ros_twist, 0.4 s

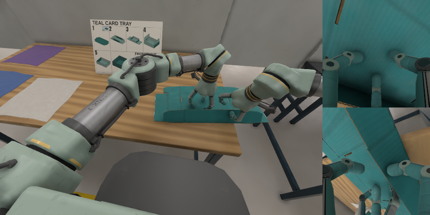R 527 -219 855, 41 7 -91, -58 78 -21, 43, tips 0 -30 133, 24 15 132, -26 15 132. L 559 -99 817, 0 0 -100, 93 -36 0, 53, tips 0 35 146, 28 -20 146, -29 -17 146. Base. Head 10 48. Camera 101 12 1279, 65 12 -75, 18 -98 0

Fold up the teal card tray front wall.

right_twist: {linear: {x: -0.035, y: -0.007, z: 0.011}, angular: {x: 0.00, y: 0.00, z: 0.00}}
right_gripper: {position: 0.041}
right_thumb: {thumb_x: 0.000, thumb_y: 0.000, thumb_z: 0.000}
right_index: {index_x: 0.003, index_y: -0.003, index_z: 0.001}
right_middle: {middle_x: 0.000, middle_y: 0.000, middle_z: 0.000}
left_twist: {linear: {x: 0.000, y: 0.000, z: 0.000}, angular: {x: 0.00, y: 0.00, z: 0.00}}
left_gripper: {position: 0.059}
left_thumb: {thumb_x: 0.000, thumb_y: 0.000, thumb_z: 0.000}
left_index: {index_x: 0.004, index_y: 0.003, index_z: 0.000}
left_middle: {middle_x: -0.003, middle_y: -0.002, middle_z: 0.000}
cmd_vel: {linear: {x: 0.000, y: 0.000}, angular: {z: 0.000}}
head: {pan: 0.00, tilt: 0.00}
